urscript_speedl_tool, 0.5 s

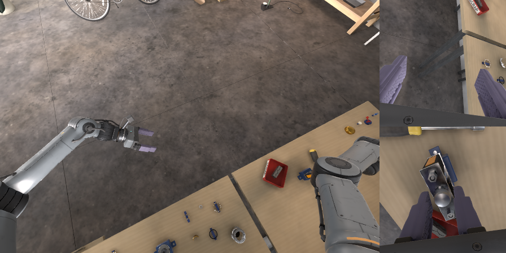R 695 820 109, 0 100 0, 24 0 -97, 31. L -183 711 236, 80 59 0, 28 -38 -88, 94. Base. Camera 972, 0 92 40, 100 0 0

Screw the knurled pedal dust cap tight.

speedl(in_tool([0.001, 0.000, -0.065, 0.03, 0.10, -0.05]), a=5) # right
rq_move(23) # right
speedl(in_tool([0.000, 0.000, 0.000, 0.00, 0.00, 0.00]), a=5) # left
rq_move(0) # left
set_base([0.000, 0.000, 0.000])
